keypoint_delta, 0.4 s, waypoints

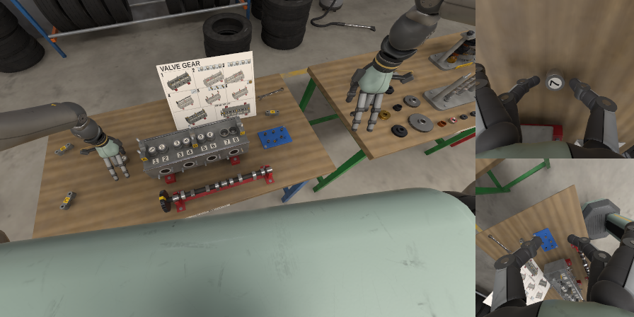R 381 469 428, 0 100 -1, -4 -1 -100, 42, tips 0 -31 145, 23 103 129, 0 29 147, -23 102 129. L -527 753 372, 0 100 0, -29 0 96, 48, tips 0 34 145, 23 -102 129, 0 -32 146, -23 -102 129. Base. Camera 783, 0 90 44, 100 0 0

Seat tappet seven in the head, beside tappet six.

R500500500500500504500500495t500499500i500500500m500500500r500500500 L500502499503500492497500511t500493500i500500500m500507500r500500500 B500500500
